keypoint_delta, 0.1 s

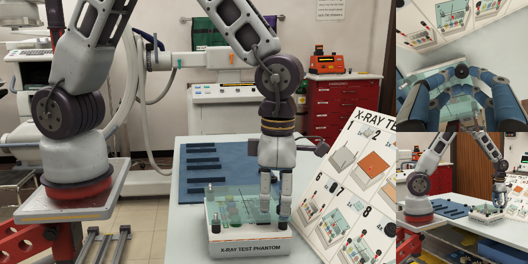R 140 306 562, 0 100 0, -21 0 -98, 21, tips 18 -18 146, 18 19 146, -18 6 142, -18 -7 142. Base. Camera 405, -1 26 97, 100 3 0

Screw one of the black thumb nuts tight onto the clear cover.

R504500508510500480491500522t500512496i500484494m500496499r500504499 B500500500
